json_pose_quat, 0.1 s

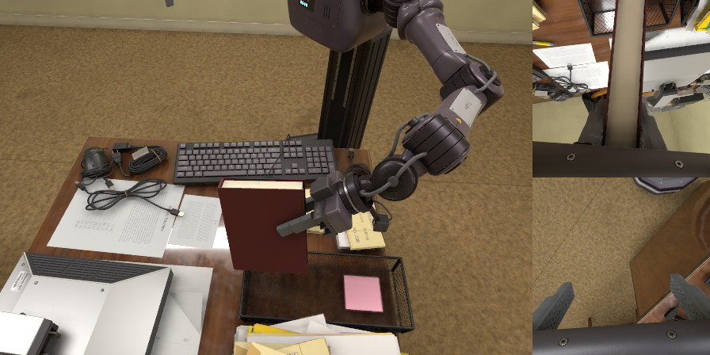R 443 -318 310, 0 0 -100, 0 100 0, 110. L 647 427 211, 61 -52 -59, 75 62 22, 30. Camera 932 691 790, -43 -48 -76, -75 66 1
{"right": {"position": [0.443, -0.318, 0.310], "rotation": [0.001, 0.000, -1.000, 0.001], "gripper": 0.110}, "left": {"position": [0.647, 0.427, 0.211], "rotation": [0.442, 0.423, 0.785, -0.095], "gripper": 0.030}}

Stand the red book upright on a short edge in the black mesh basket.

{"right": {"position": [0.442, -0.318, 0.310], "rotation": [0.001, 0.000, -1.000, 0.000]}, "left": {"position": [0.634, 0.468, 0.202], "rotation": [0.464, 0.361, 0.798, -0.132], "gripper": 0.000}}
